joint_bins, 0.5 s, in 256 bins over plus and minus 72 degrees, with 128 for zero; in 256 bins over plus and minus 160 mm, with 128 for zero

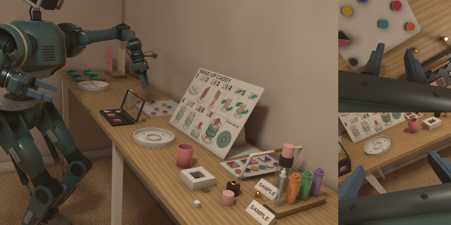R joints -9 34 53 126 -91 81 -29, 385 -404 225, 83 44 -35, 47 -88 -1, 110. L joints 105 53 -106 113 -101 73 63, 488 224 140, 33 1 -94, 1 -100 0, 36. Torso joints 352. Base. Camera 1028 -1266 509, -25 92 -31, 96 28 7

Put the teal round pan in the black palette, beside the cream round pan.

128 127 128 128 128 128 127 255 114 125 122 110 119 113 122 83 130 128 128 128
